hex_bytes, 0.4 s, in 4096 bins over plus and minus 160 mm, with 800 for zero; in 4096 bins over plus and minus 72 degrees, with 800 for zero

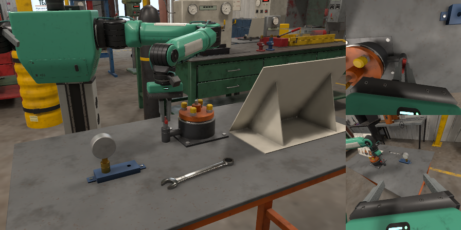R -543 90 902, 75 53 -40, -50 4 -87, 110. L -33 339 898, -1 100 -1, -98 -1 -21, 9. Base. Camera 426, -1 35 94, 100 2 0

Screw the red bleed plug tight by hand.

7FE8047FE8008008000007FB80A8017FF7F3D36FF0800800800
